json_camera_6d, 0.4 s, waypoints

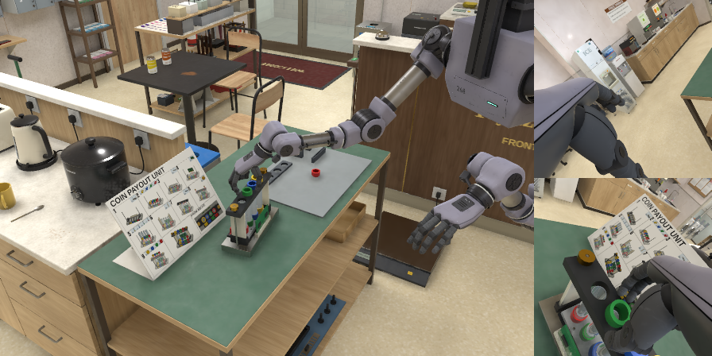R -68 39 1646, 2 85 52, -99 9 -10, 52, tips 15 13 124, 24 80 125, 5 80 126, -11 40 66, -27 38 59. L 394 152 1142, -30 86 42, 85 4 52, 96, tips 15 12 123, 26 -105 124, 5 -106 125, -16 -106 122, -40 -102 103. Base. Camera 1116, -3 -84 -53
{"right": {"position": [-0.068, 0.039, 1.646], "rotation": [0.133, 0.514, -0.847, -0.991, 0.089, -0.102], "gripper": 0.052, "thumb": [0.015, 0.013, 0.124], "index": [0.024, 0.080, 0.125], "middle": [0.005, 0.080, 0.126], "ring": [-0.011, 0.040, 0.066], "little": [-0.027, 0.038, 0.059]}, "left": {"position": [0.394, 0.152, 1.142], "rotation": [-0.428, -0.509, 0.747, 0.854, 0.042, 0.518], "gripper": 0.096, "thumb": [0.015, 0.012, 0.123], "index": [0.026, -0.105, 0.124], "middle": [0.005, -0.106, 0.125], "ring": [-0.016, -0.106, 0.122], "little": [-0.040, -0.102, 0.103]}, "base": [0.000, 0.000, 0.000]}

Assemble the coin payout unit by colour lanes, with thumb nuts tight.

{"right": {"position": [-0.069, 0.012, 1.629], "rotation": [-0.041, 0.531, -0.846, -0.999, -0.003, 0.046], "gripper": 0.052, "thumb": [0.015, 0.013, 0.124], "index": [0.024, 0.080, 0.125], "middle": [0.005, 0.080, 0.125], "ring": [-0.011, 0.040, 0.066], "little": [-0.027, 0.038, 0.059]}, "left": {"position": [0.394, 0.152, 1.142], "rotation": [-0.428, -0.509, 0.747, 0.854, 0.042, 0.518], "gripper": 0.096, "thumb": [0.015, 0.012, 0.123], "index": [0.026, -0.105, 0.124], "middle": [0.005, -0.106, 0.125], "ring": [-0.016, -0.106, 0.122], "little": [-0.040, -0.102, 0.103]}, "base": [0.000, 0.000, 0.000]}
